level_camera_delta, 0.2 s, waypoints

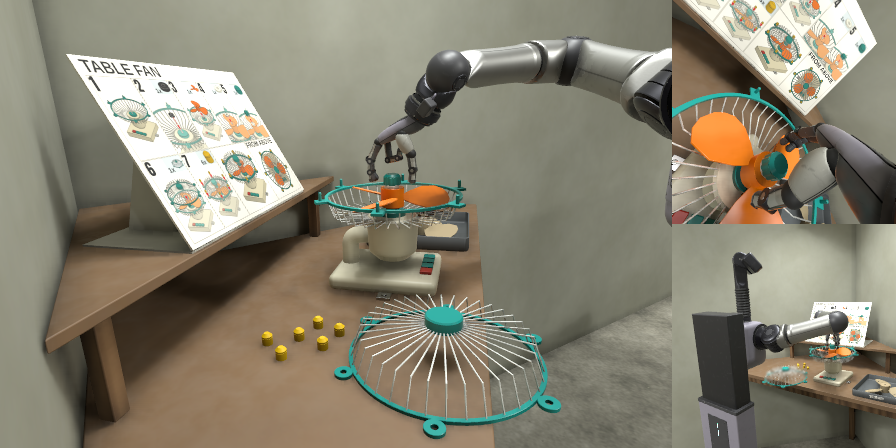R 100 133 780, 1 100 0, -83 1 55, 65, tips 13 0 104, 20 78 105, 5 79 105, -8 33 53. Base. Camera 1096, -1 27 96, 100 4 0

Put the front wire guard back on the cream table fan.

R500500500500500500501t500500500i500500500m500500500r500500502
